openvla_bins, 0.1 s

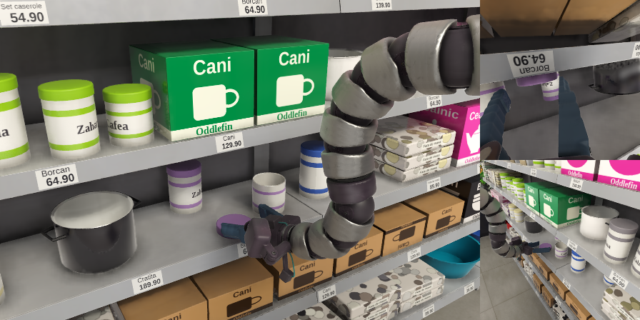R -31 177 1090, -74 0 67, -64 30 -71, 116. Camera 1337, -1 -93 -37

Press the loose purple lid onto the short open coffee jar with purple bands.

123 129 133 130 127 131 255
